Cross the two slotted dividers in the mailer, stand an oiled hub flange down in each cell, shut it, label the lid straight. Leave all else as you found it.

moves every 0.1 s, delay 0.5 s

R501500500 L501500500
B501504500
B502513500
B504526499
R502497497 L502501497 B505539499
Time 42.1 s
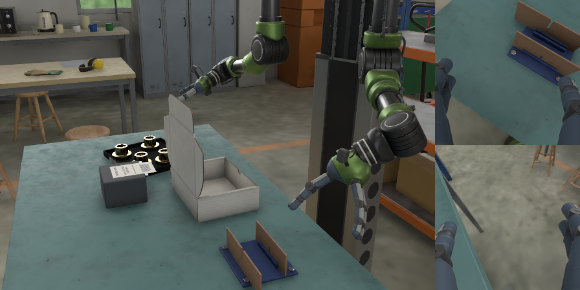C521 R459616689415551514517501599126t500425646i512574647m488574647e543558625 L555617450450572451426496568126t500575645i512426647m488426647e608558549

B507550499
B508557500
R502498498 B508560499
B508560499
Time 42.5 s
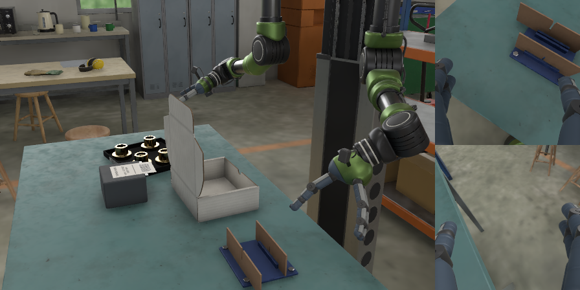C521 R461617685416552514517501599126t500425646i512574647m488574647e546558620 L557616447451571450427496568126t500575645i512426647m488426647e611558544

B508557499
B507551499
B506542499
B505531500
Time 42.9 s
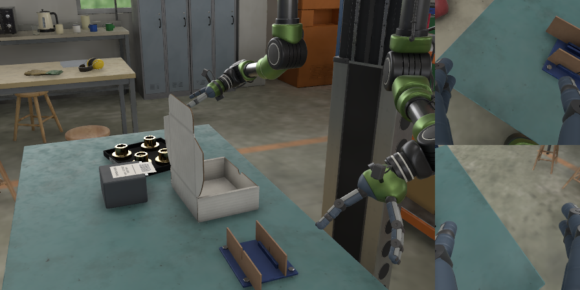C521 R475616663415551514517501599126t500425646i512574647m488574647e558558599 L569617424450572451427495568126t500575645i512426647m488426647e623558523

B503519500
hold
hold
hold
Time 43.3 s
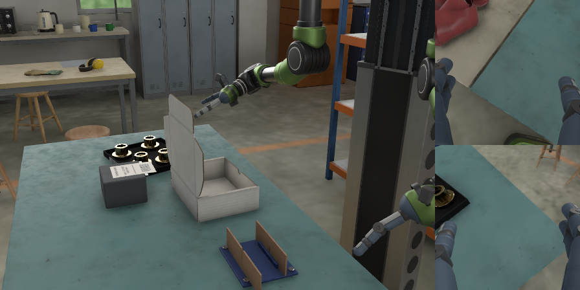C521 R486616644415551515518501598126t500425646i512574647m488574647e569558580 L580617405450572451427495568126t500575645i512426647m488426647e634558504

hold
hold
hold
L502501498
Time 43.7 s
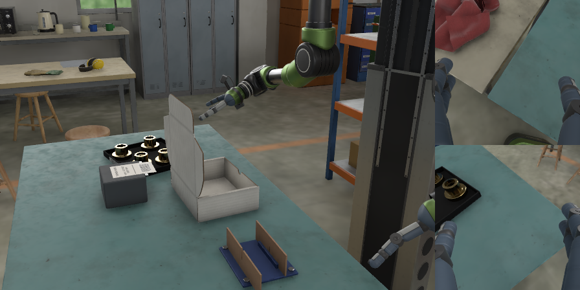C521 R488616640415551515518501598126t500425646i512574647m488574647e571558576 L582617401450572451427495568126t500575645i512426647m488426647e636558500

hold
hold
hold
R499497488504492503500t500506500i500494500m500494500 Lt500494500i500506500m500506500
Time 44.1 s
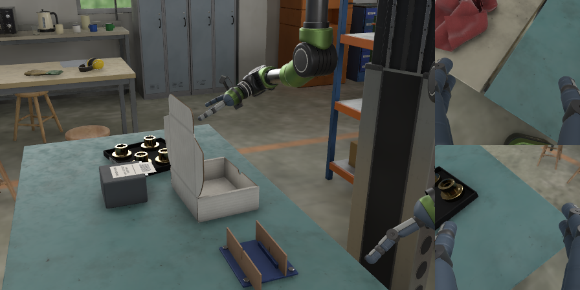C521 R488617641416552515518501598126t500425646i512574647m488574647e571558576 L582617402450572451427496568126t500575645i512426647m488426647e636558500

R499492472510484507500t500512500i500488500m500488500 Lt500488500i500512500m500512500
R497487454516474511500t500511500i500489500m500489500 Lt500488500i500512500m500512500
R496484443520468514500t500511499i500490499m500490499 Lt500489500i500511500m500511500
R495483436522463516500t500511500i500489500m500489500 Lt500489500i500511500m500511500
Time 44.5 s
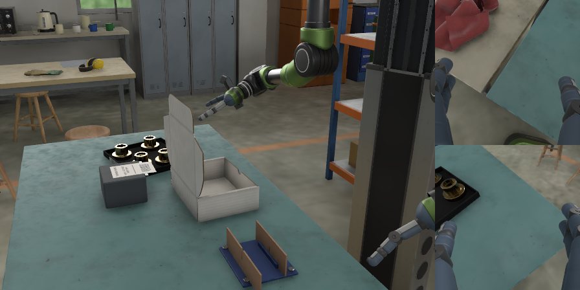C521 R488616640416551515518501598126t500425646i512574647m488574647e571558576 L582617401450572451427496568126t500575645i512426647m488426647e636558500

R495482434523461517500t500511500i500489500m500489500 Lt500489500i500511500m500511500
R494482434523461517500t500512500i500488500m500488500 Lt500489500i500511500m500511500
R493481434524461517500t500511500i500489500m500489500 Lt500489500i500511500m500511500
R494481434524461517500t500511500i500489500m500489500 Lt500489500i500511500m500511500
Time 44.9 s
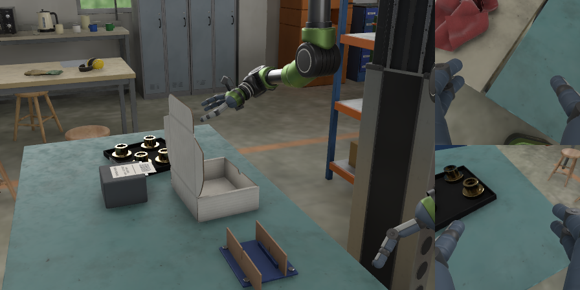C521 R487613627409541500493486599105t500438646i512560647m488560647e573558573 L582617401450572451427496568104t500561646i512440647m488440647e636558500

R495481434524461517500t500511500i500488500m500488500 Lt500493500i500505500m500505500
R496482434524461517500t500512500i500488500m500488500 Lt500498500
R498483434524461516500t500511500i500489500m500489500 Lt500494499i500505499m500505499
R501485433524461516500t500508498i500494499m500494499 Lt500484497i500513498m500513498
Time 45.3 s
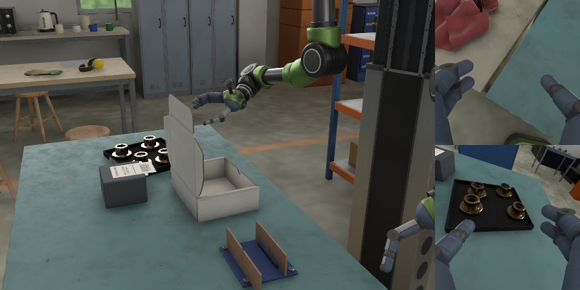C521 R485606603410527466457455578076t500453646i512546647m488546647e577557571 L582617401450572451427496568077t500548646i512453647m488453647e636558500

R504486434525461516500t500503500i500497500m500497500 Lt500496500i500503500m500503500
R507488433525462517500t500507499i500494499m500494499 Lt500505501i500497501m500497501
R510490434525462517500t500515496i500488497m500488497
R515493433525463517500t500503500i500497500m500497500 Lt500505500i500497500m500497500
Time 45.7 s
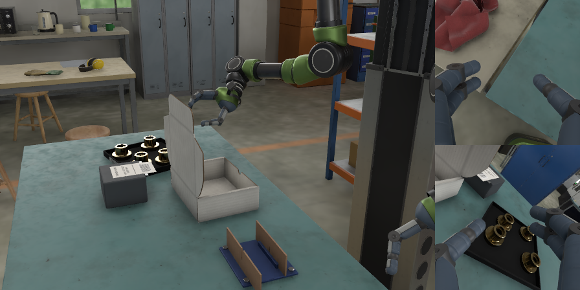C521 R484600579428525435442427536049t500467646i512532647m488532647e582557573 L582617401450572451427496568063t500541646i512460647m488460647e636558500

R519495433526463517500t500494501i500503501m500503501
R525499433526464517500
R529502434527464517500t500495501
R536506434527465517500
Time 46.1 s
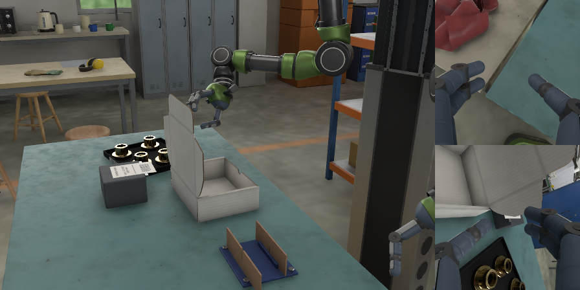C521 R486596555457536417453413486031t500476644i512525646m488525646e586557578 L582617401450572451427496568059t500538646i512462647m488462647e636558500

R541508433527465518500
R543511432526464518500
R543513430525463519500
R539514427522462519500
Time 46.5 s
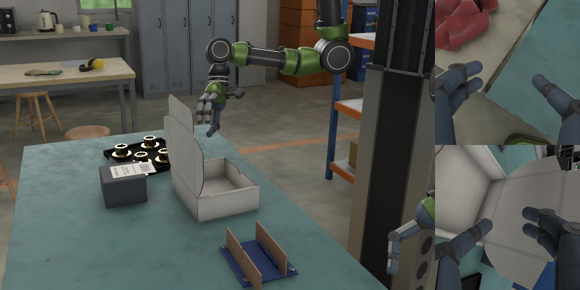C521 R495596532484557420486418445039t500471645i512527646m488527646e585557587 L582617401450572451427496568061t500540645i512461647m488461647e636558500

R535515425520461520500
R527514423516460519500
R520514422513458519500
R511513421509456518500
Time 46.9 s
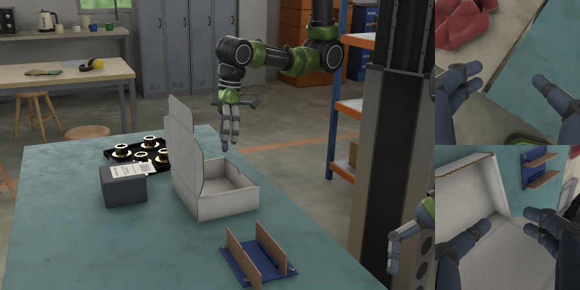C521 R509601509500579439531442425039t500471645i512527646m488527646e576558590 L582617401450572451427496568061t500540645i512461647m488461647e636558500

R502513420505455517500
R493512420502454515500
R486512422499454513500
R484510427498456511500
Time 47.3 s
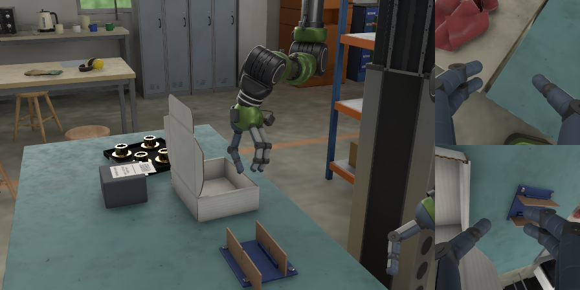C521 R519606483504591458575469441040t500471645i512527646m488527646e565558575 L582617401450572451427496568061t500540645i512461647m488461647e636558500

R483509434497460510500 L500499501
R486507448497469508500
R489505463497478506500
R494502481498487503500
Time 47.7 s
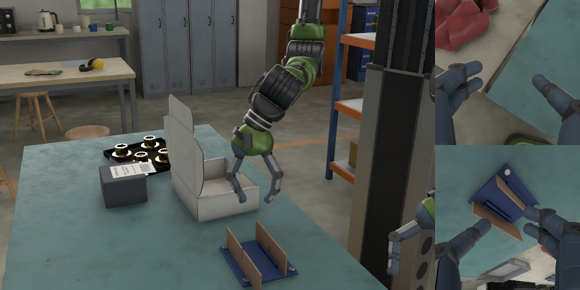C521 R519611455507594466599488489040t500471645i512527646m488527646e559553554 L582617401450572451427496568061t500540645i512461647m488461647e636558500

R496500493
hold
hold
hold
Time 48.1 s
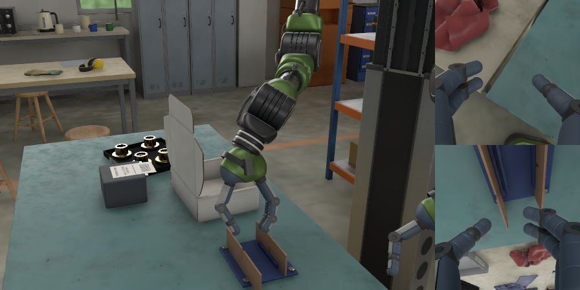C521 R515614435511594469596498529040t500471645i512527646m488527646e553546538 L582617401450572451427496568061t500540645i512461647m488461647e636558500

hold
hold
hold
L501498502
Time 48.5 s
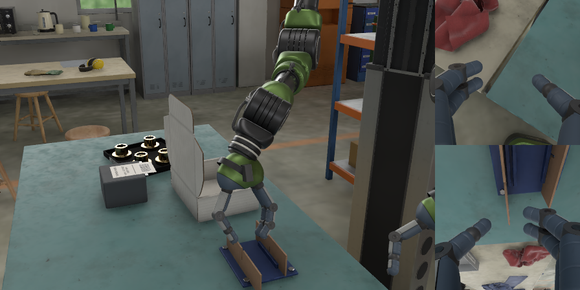C521 R514614432512594468594500534040t500471645i512527646m488527646e552545536 L582617401450572451427496568061t500540645i512461647m488461647e636558500

R500499503
hold
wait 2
R501510502t500504500i500496500m500496500
R501521502t500505500i500495500m500495500
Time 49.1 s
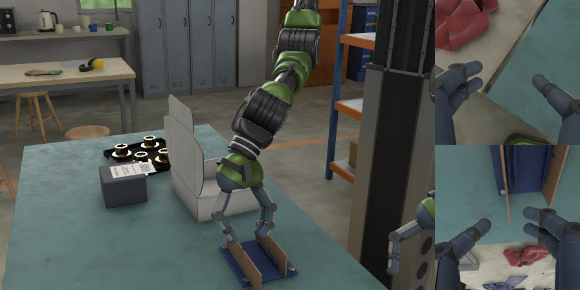C521 R514615432512594468594500534040t500471645i512527646m488527646e552545536 L582617401450572451427496568061t500540645i512461647m488461647e636558500

R501529503t500505500
R500530502499500501500t500505500i500495500m500495500
R499526502t500505500i500495500m500495500
R500521502t500505500i500495500m500495500
R500512501t500505500i500495500m500495500
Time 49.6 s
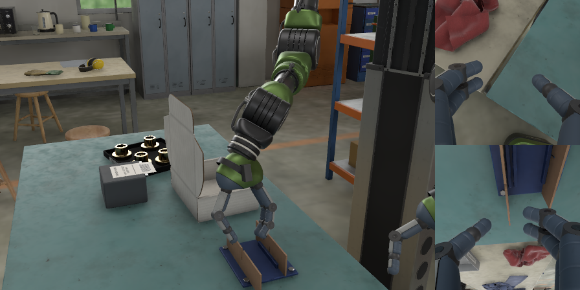C521 R514616433512594468594500534036t500473645i512526646m488526646e552544536 L582617401450572451427496568061t500540645i512461647m488461647e636558500

Rt500505500i500495500m500495500
Rt500505500i500495500m500495500
Rt500505500i500495500m500495500
Rt500505500i500495500m500495500
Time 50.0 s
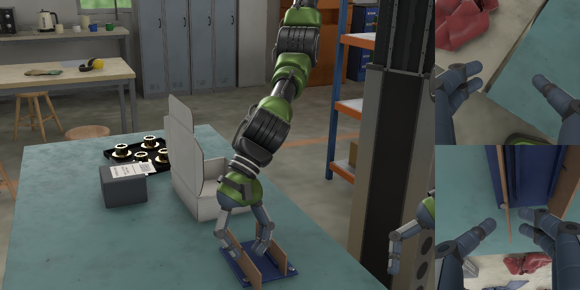C521 R514627433511594468594500534024t500479645i512520646m488520646e551542533 L582617401450572451427496568061t500540645i512461647m488461647e636558500

Rt500505500i500495500m500495500
Rt500505500i500495500m500495500
Rt500505500i500495500m500495500
Rt500503500i500495500m500495500
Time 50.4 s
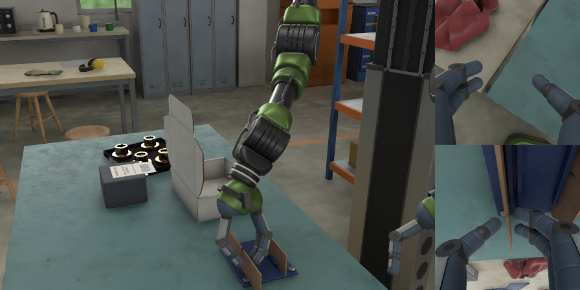C521 R514629433511594468594500534012t500485645i512514647m488514647e550541532 L582617401450572451427496568061t500540645i512461647m488461647e636558500

Rt500504498i500497498m500497498
Rt500509495i500494496m500494496
Rt500513493i500491495m500491495
hold
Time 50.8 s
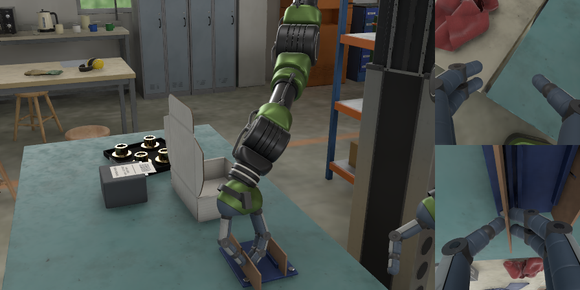C521 R514629433511594468594501534001t500491646i512509647m488509647e550541532 L582617401450572451427496568061t500540645i512461647m488461647e636558500

Rt500511495
R500492502i500490496
R500481502
R500469507 L500499502
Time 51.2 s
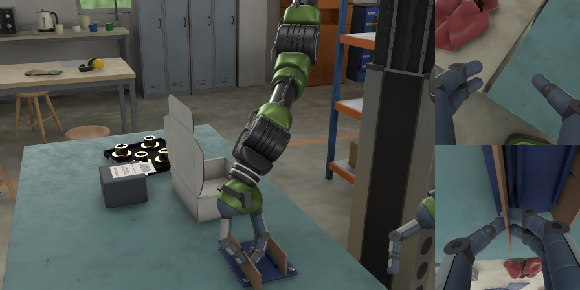C521 R514629433511594468594500534000t500492645i512508646m488508646e550541532 L582617401450572451427496568061t500540645i512461647m488461647e636558500

R501461515499500499500
R502461532499499498500
R503467552498497498500
R502475568498497498500
